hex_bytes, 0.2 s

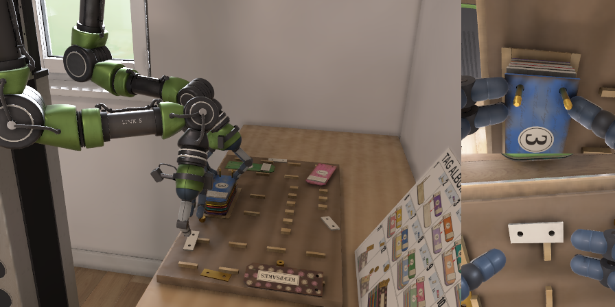R -80 514 868, -2 99 12, 17 -11 98, 50, tips 0 -34 131, 12 33 132, -12 33 133. L -10 520 1123, 2 100 -1, 98 -2 -21, 45, tips 0 31 130, 12 -31 131, -12 -31 131. Base. Camera 583, 0 37 93, 100 -1 0

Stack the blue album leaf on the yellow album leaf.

8008008008008008009A68008008008008008008008008008087F8823800800800C38800800800800800800800800800800800800
